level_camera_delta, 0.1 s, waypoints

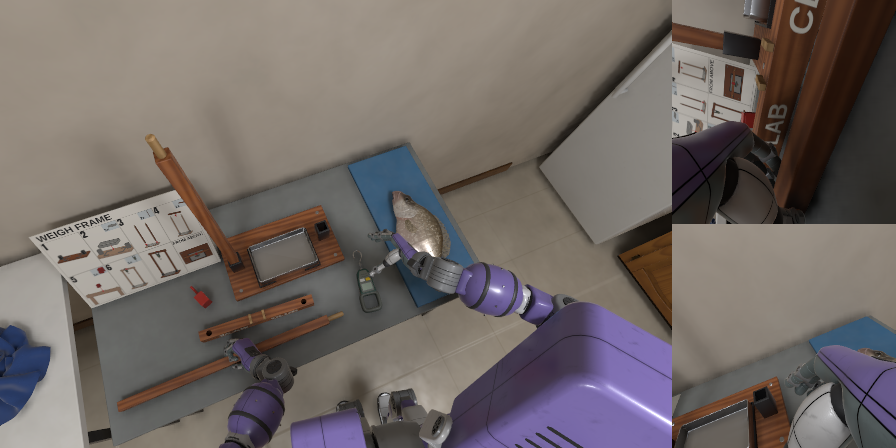R 130 969 337, -76 65 -5, 8 17 98, 96, tips 15 -12 123, 21 106 124, 4 106 125, -13 107 122. L -272 1205 77, -64 72 -27, 39 0 -92, 22, tips 18 -32 125, 23 -69 125, 3 -69 124, -10 -40 66. Base. Camera 1946, 3 92 40, 100 -3 0

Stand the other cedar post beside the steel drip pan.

R500500500500501500500i500500500m500500500r500500500 L500500500500500499486t503466486i499516495m501514493r500500500 B500500500
